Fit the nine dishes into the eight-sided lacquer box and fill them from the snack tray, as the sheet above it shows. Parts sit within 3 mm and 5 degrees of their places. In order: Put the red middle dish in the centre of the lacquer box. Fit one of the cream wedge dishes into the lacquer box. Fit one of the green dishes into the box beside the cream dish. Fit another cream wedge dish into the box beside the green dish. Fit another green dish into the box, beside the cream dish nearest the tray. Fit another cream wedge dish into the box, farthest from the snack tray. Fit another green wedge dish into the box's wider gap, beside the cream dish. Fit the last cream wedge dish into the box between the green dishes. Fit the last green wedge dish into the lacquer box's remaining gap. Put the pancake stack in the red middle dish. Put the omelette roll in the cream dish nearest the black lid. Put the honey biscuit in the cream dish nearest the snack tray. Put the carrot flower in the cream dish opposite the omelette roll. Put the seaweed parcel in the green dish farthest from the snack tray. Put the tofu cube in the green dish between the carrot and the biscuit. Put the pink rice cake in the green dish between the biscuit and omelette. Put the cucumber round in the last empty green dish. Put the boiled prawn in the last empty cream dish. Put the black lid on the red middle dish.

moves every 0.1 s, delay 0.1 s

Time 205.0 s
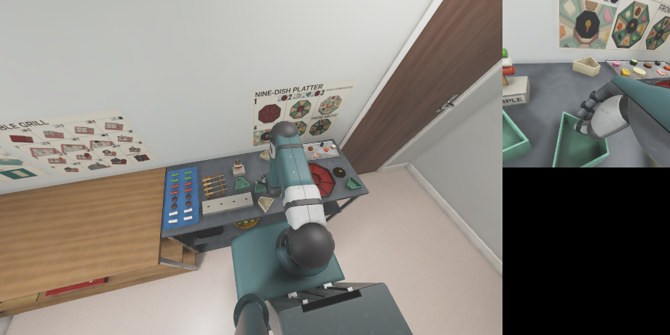C555 R520739384456587524547500588012t515531624i522560626m505558625e531607353

Ri499504500
hold
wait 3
R500497500
R500490500
R500485500
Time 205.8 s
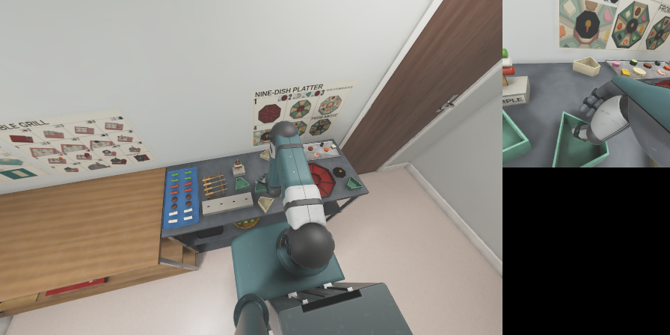C555 R520738384456587524547500588025t515527624i521567626m505566625e531606353

R500483499
R500487500
hold
hold
hold
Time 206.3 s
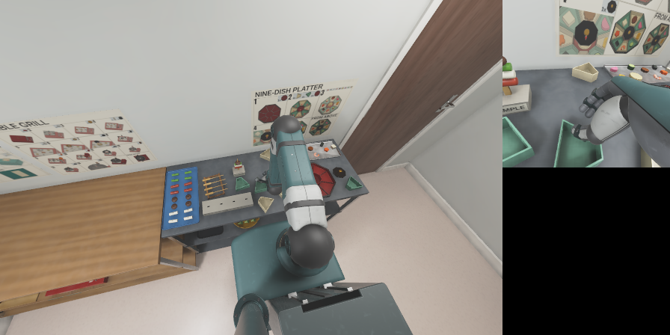C555 R520732384456587524548500588025t515527624i521567626m505566625e532600352

hold
R498503500502495496500t500504500i500496500m500496500
R497506500503491492500t500506499i500495499m500498499
R497505500502493494500t500503500i500497500m500497500
Rt500507498i500494498m500497499
